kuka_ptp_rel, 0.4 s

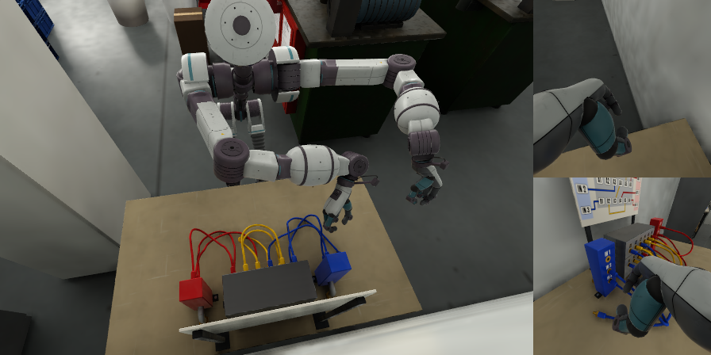R joints 125 -9 -99 81 -123 108 -15, 745 276 149, 46 18 -87, 37 -93 0, 16, tips 24 32 133, 26 83 135, 9 55 92. L joints 148 80 -113 103 -108 78 -51, 734 573 220, 48 -36 -80, 0 -91 42, 16, tips 24 -33 133, 25 -84 135, 9 -54 93. Torso joints 390. Base. Camera 1072 -98 1069, -54 13 -83, 19 98 3

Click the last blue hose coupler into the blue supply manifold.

R: PTP_REL {A1 -8.99, A2 -1.38, A3 -0.18, A4 -6.95, A5 -9.24, A6 -2.94, A7 -3.08}
R: GRIP(16.8)
L: PTP_REL {A1 -0.38, A2 0.09, A3 -0.27, A4 0.01, A5 -0.14, A6 -0.43, A7 0.08}
L: GRIP(16.3)
SET_torso({t1 3.9})
